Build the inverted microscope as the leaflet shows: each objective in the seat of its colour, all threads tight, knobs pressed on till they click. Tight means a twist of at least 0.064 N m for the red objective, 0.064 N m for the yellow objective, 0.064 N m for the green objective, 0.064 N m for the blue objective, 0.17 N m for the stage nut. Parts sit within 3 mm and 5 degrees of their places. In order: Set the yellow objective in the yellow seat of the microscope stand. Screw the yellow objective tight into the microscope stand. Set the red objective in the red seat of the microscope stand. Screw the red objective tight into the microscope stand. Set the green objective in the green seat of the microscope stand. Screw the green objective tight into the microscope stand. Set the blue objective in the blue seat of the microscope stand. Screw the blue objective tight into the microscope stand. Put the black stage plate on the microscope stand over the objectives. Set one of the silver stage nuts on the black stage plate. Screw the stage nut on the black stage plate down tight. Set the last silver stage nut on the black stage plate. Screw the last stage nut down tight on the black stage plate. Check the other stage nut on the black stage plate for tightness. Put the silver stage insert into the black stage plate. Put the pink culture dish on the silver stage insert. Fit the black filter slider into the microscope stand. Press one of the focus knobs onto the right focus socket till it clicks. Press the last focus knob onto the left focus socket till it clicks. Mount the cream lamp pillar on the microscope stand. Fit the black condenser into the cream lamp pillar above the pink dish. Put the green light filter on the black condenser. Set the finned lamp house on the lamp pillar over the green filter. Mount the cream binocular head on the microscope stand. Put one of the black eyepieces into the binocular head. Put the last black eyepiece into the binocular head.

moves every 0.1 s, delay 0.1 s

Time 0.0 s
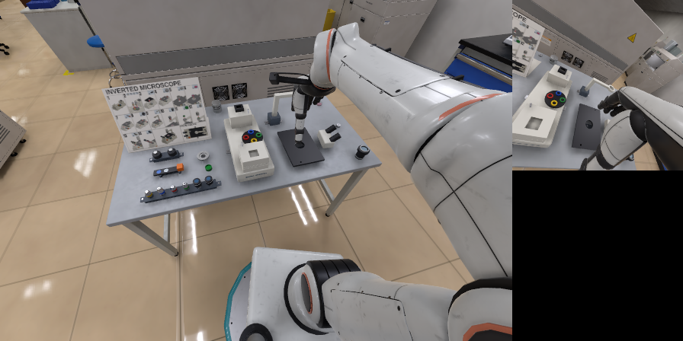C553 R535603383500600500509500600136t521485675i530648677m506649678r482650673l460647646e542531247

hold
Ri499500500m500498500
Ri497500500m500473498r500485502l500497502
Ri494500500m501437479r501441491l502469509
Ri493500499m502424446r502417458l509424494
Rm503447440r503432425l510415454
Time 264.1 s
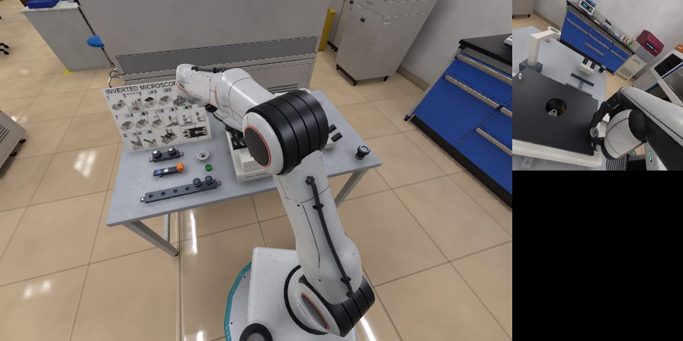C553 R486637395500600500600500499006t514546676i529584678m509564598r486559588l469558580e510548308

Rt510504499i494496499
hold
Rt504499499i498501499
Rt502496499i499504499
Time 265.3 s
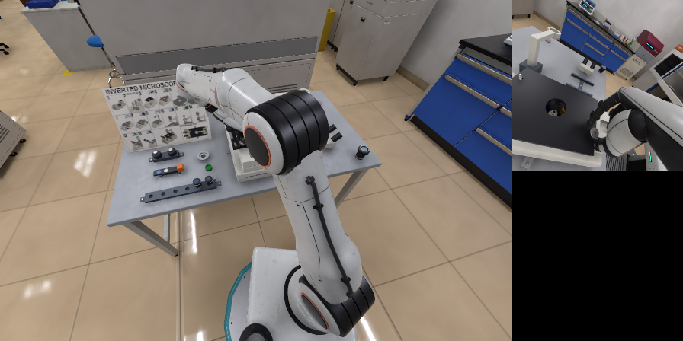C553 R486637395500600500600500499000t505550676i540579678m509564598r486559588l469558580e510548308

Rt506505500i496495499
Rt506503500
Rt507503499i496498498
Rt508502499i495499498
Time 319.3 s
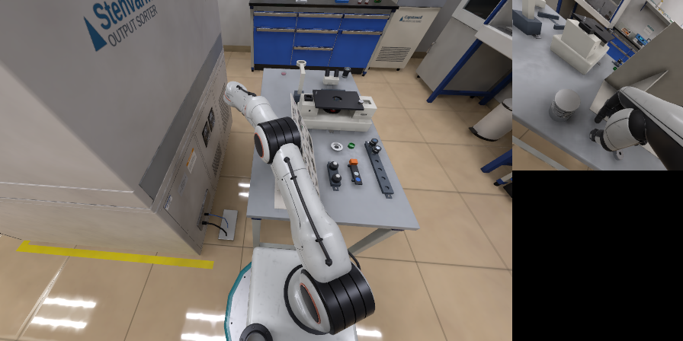C553 R514674430500600499600500492005t521554677i524602679m501558599r485557593l469555584e515583334

R500471498501501500500t500486500i499496499m500501504
R500466496500503500500i498496499m500502504
R499469489500505500500m500502503
R497478480500508500500m500503504r499500500
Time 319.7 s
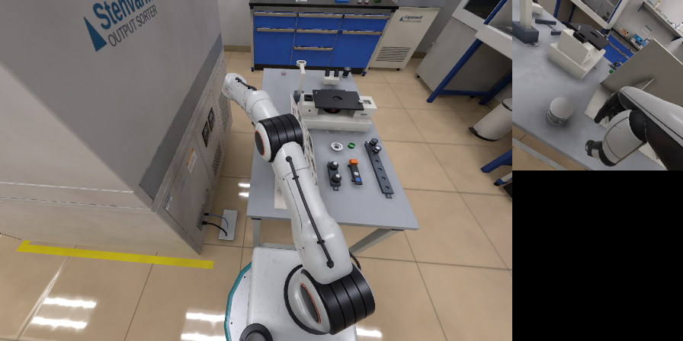C553 R514661429500600500599500489023t521535677i525602678m501558601r485557594l469555585e515578331

R495491469500512499500i498496500m500502503
R494504462499514499500
R494514464499512500500
R495518472499509500500
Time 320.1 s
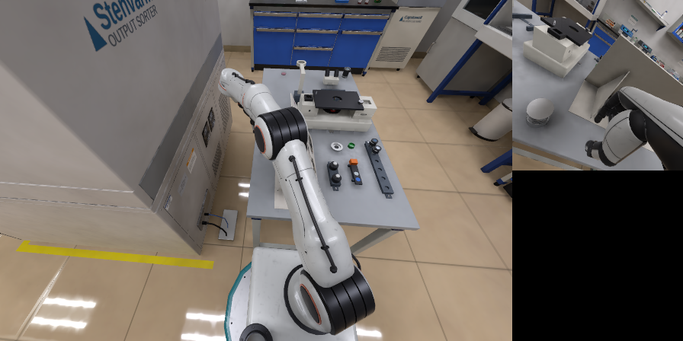C553 R511660416501600501596500472024t521535677i524603679m501558601r484557594l469555585e515570326

R498517482499506500500
R500512491
R501507497
R501504499
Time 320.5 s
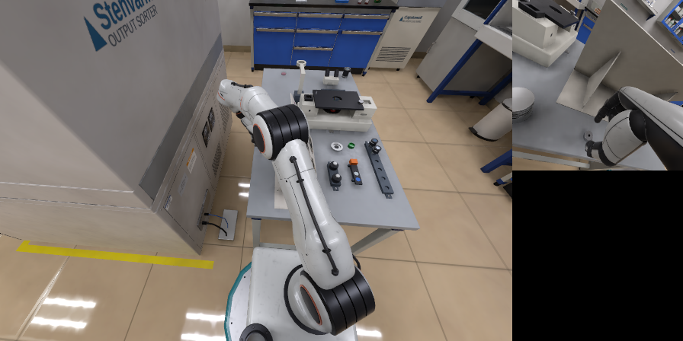C553 R510666410501600501594500465024t521535677i524603679m501558601r484557594l469555585e514570325

Rm499502503
Ri499495499
hold
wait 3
R501507498
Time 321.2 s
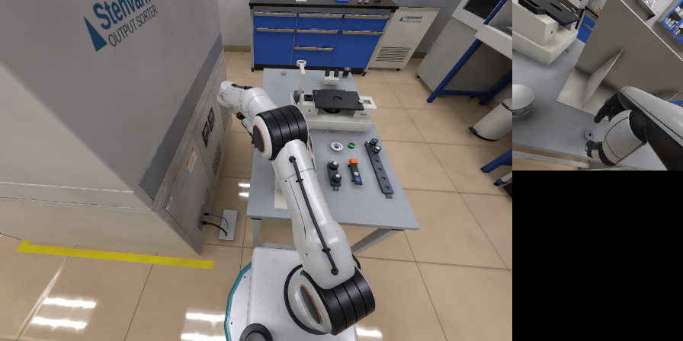C553 R510667410501600500594499465024t521535677i525602678m501558601r484557594l469555585e514570326

R501514498
R501516498
R501512499
R501507499i499496500
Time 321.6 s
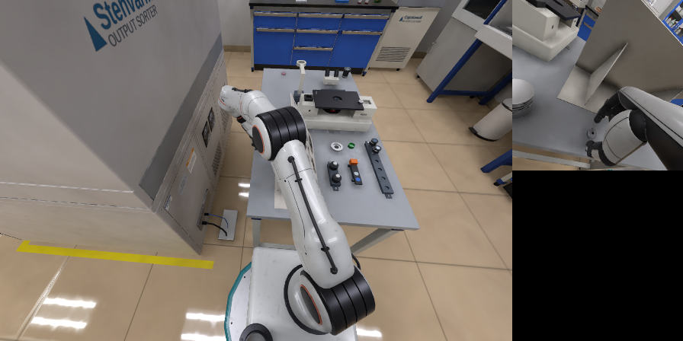C553 R510673409501600500594499465024t521535677i525602678m501558601r484557594l469555585e514572327

Rr499500500
hold
Ri498496499m502504505r501500500
Rt500504500m504504504r501500499l501500499
R501498499t500508498i498492498m504503500r501501496l501501496
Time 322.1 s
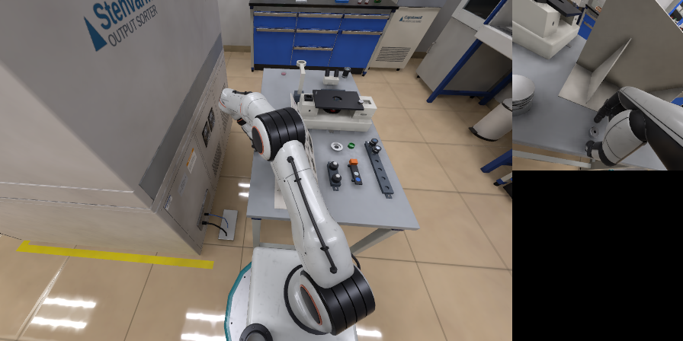C553 R510674409501600500594499466024t521535677i525603679m501559602r484557594l469555585e514572327

R501496499t501512497i499486497m504501497r501500496l502501496
Rt500496500i498500500m502502504r501500501l501500501
Ri498500501m502502506
Rt500496501m501502505r500500502
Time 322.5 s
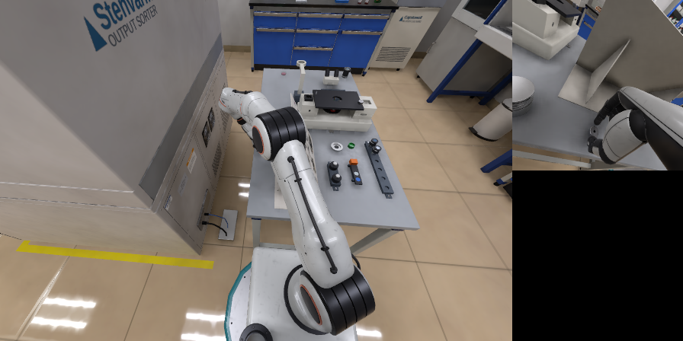C553 R510673409501600500594500465013t522543675i524596677m506560600r486557591l470556582e514572327

Rt501506499i500492498m501501498r500501497l501500498
Rt500501501i499498500m500501501r499500500l501500500
Rt500502501i499497500r500500501l500500501
Rt499501501i499499501
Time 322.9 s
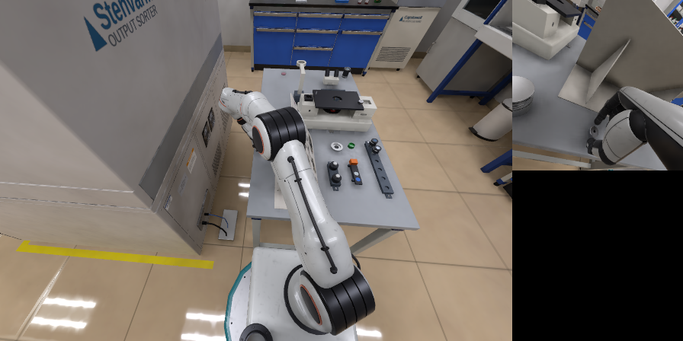C553 R510673409501600500594499465019t522539677i523599678m507561604r485557593l470556584e514572327

Rt499504500i499496500
Rt500504500i500495500
Rt500504500i500494500m499501501
Rt500504500i500494500
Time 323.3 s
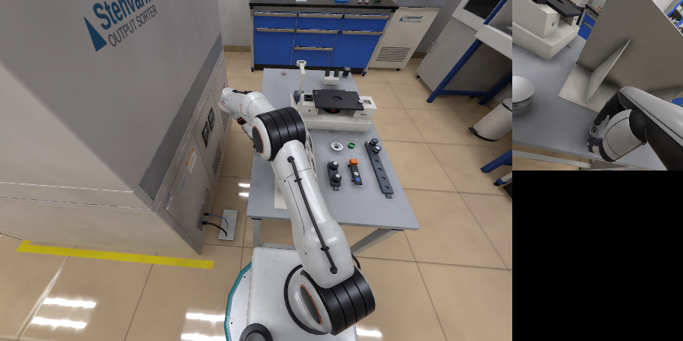C553 R510673409501600500594499465012t521544677i523594679m507561604r486557594l469556585e514572327

Rt500504500i500494500
Rt500504500i501494500m499500501
Rt500504500i501493499
Rt500503499i500495498m499500500
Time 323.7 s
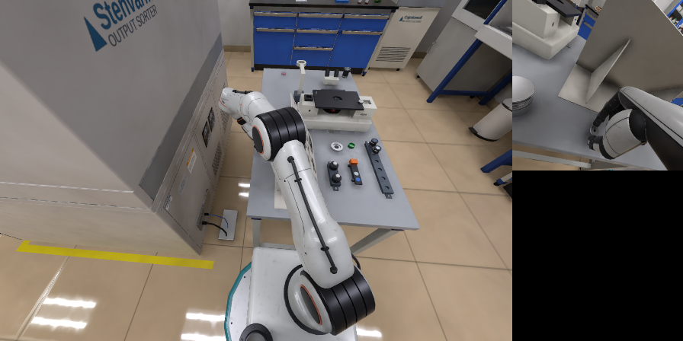C553 R510673409501600500594499465007t521547677i524590679m506561605r486557594l469556585e514572327

Rt500508497i500491497m500500496r500500496l501500497
Rt501513496i500487496m501500495l501501496
Ri500488497m501500495r500500496
Rm501500496r500500496l501501496
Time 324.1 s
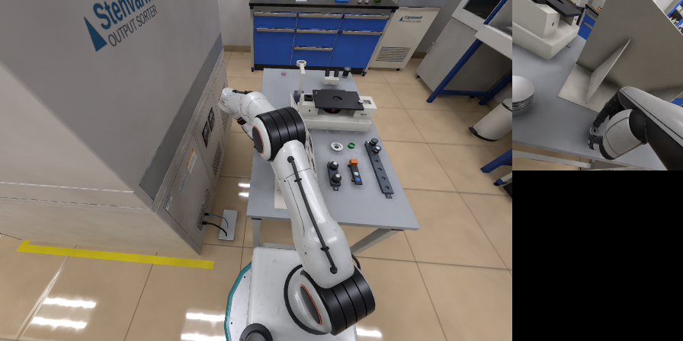C553 R510673409501600500594499465006t521548677i523588678m507562601r486557590l470556581e514572327

Rm501500496r500500496
Rm501500496r500501496l501501497
Rm501500496r500501496l500501497
Rm501500496r500501496l500501497
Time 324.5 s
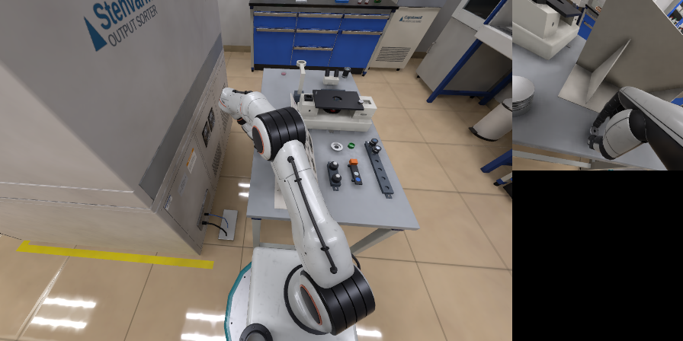C553 R510673409501600500594499465006t521548677i523588678m509562596r486558585l470558577e514572327

R500498499m501500496r500501496l500501497
R500490499m500500496l500501497
R501480499500499500500m500501497r499502498
R502464500500498500500
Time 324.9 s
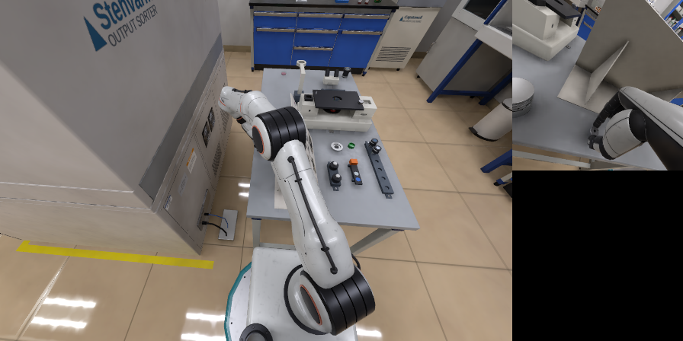C554 R510669409501600500594499466006t521548677i523588678m509563591r486559581l469559573e514570326

R502451499500497500500m500502498r499502498
R503440499500495500500
R504435499500493500500
R505434499499491500500
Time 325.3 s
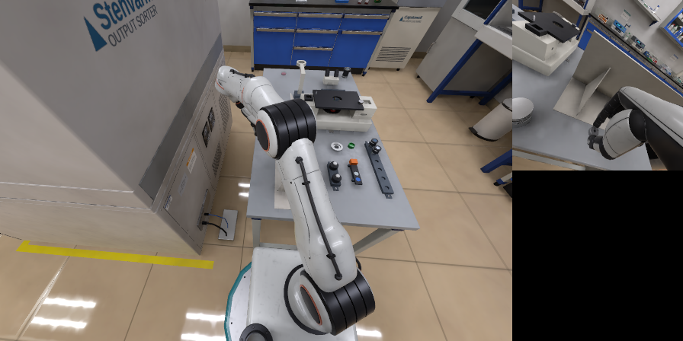C553 R511645409500600501596500473007t521548677i523588678m509564589r485561579l469559572e517561319

R506434499499489500500
R507434498500488499500
R508435498500487499500
R510435499500486500500
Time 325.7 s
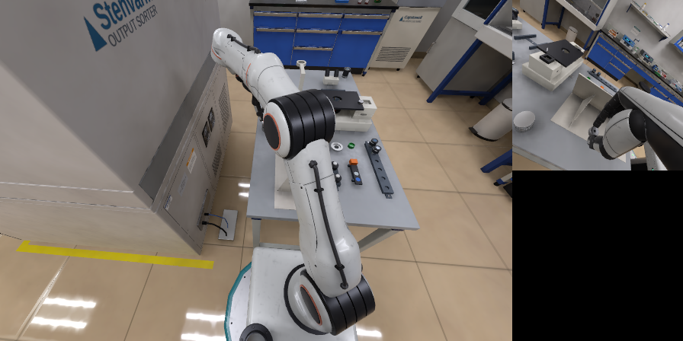C553 R514617409500600500600500491007t521548677i523588678m509564589r485561579l469559572e520552311

R514436499500486500500
R518436498500485499500
R521438498500484499500
R527446498500483500500
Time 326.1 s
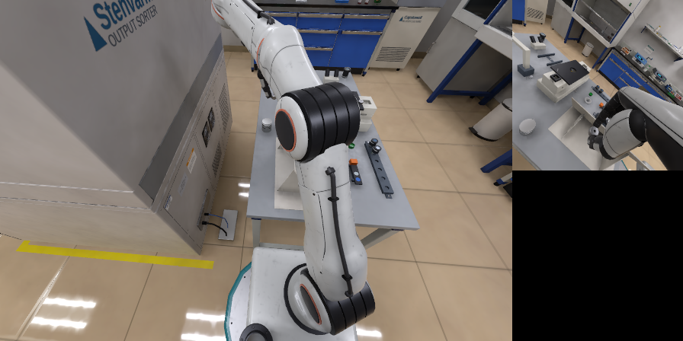C553 R521590409500600500599500514007t521548677i523588678m509564589r485561579l469559572e524546305

R533456498500483500500
R539470498501483500500
R542486498501483500500
R546505497501483500500
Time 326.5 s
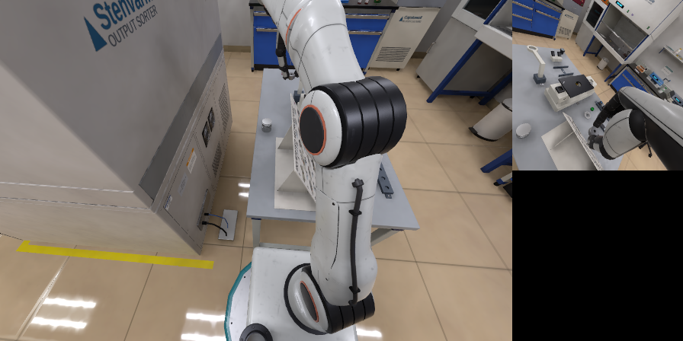C553 R536577408500600499592501539007t521548677i523588678m509564589r485561579l469559572e533539295

R548521497502483500500
R547536497502483500500
R544545497502483500500
R541552497502484500500
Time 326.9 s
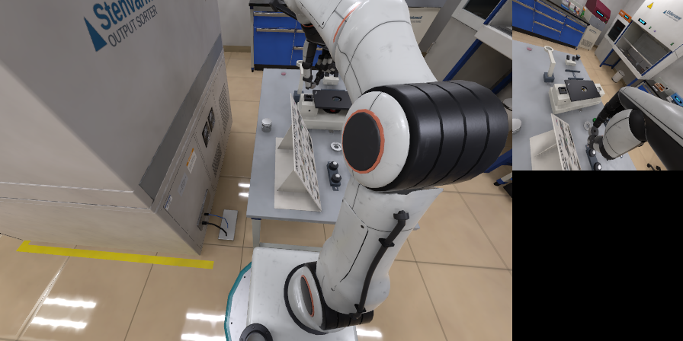C553 R556591408500600498578501562007t521548677i522588678m509564589r485561579l469559572e541534282

R538554497502485500500
R536556497502487500500
R534557497502489501500
R532556497502492500500
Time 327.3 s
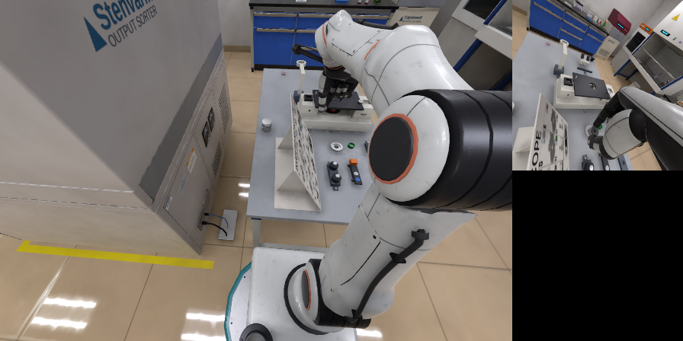C553 R570609408500600498563501577007t521548677i522588678m509564589r485561579l469559572e547530278

R531553497502494500500
R524545498502496500500
R517534498502498500500
R510522498
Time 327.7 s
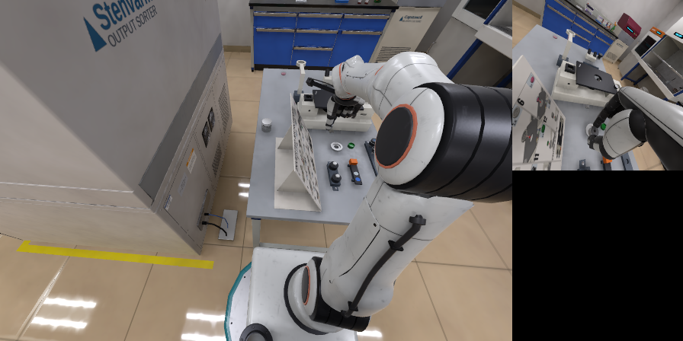C553 R583631407499600500556501583007t521548677i522588678m509564589r485561579l469559572e551531282

R505514498
R502507499
R500504499500500500500
R500501499
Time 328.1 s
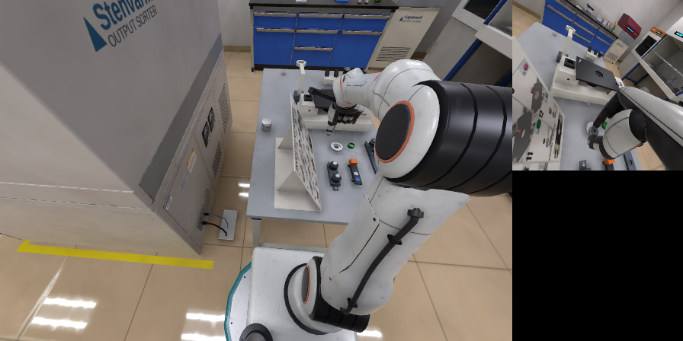C553 R584636407499600500556500583007t521548677i522588678m509564589r485561579l469559572e552532284

R500500499
hold
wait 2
B500498500
B499491500
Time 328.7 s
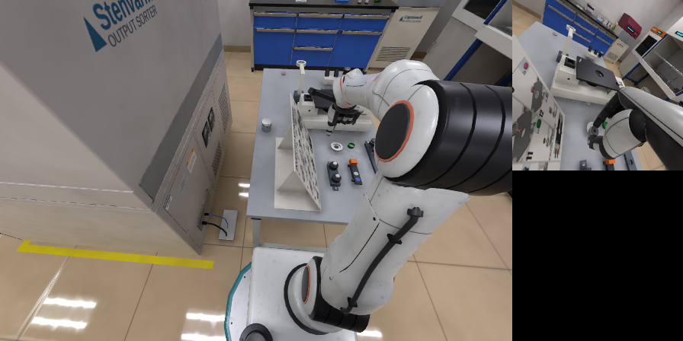C553 R584636407499600500556500583007t521548677i523588678m509564589r485561579l469559572e552532284

B498481500
B497471501
B497462501
B496454500
